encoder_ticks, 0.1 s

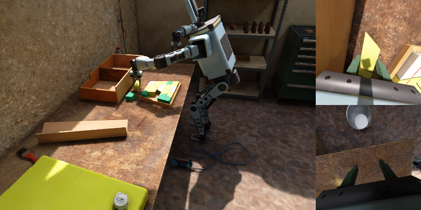R joints 114 56 -96 117 -96 82 138, 450 -262 131, 0 0 -100, -98 -21 0, 61. L joints 103 48 -90 69 84 -76 -54, 591 401 50, 0 0 -100, -97 -26 0, 45. Torso joints 391. Base. Camera -366 1921 1007, 36 -74 -56, -91 -42 -3
3346,2690,952,3374,950,2984,3624,61,3216,2595,1028,2828,3007,1185,1434,45,391,0,0,2048

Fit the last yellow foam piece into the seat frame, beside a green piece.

3346,2690,952,3375,950,2984,3624,61,3221,2607,1030,2846,3006,1178,1440,44,391,0,0,2048
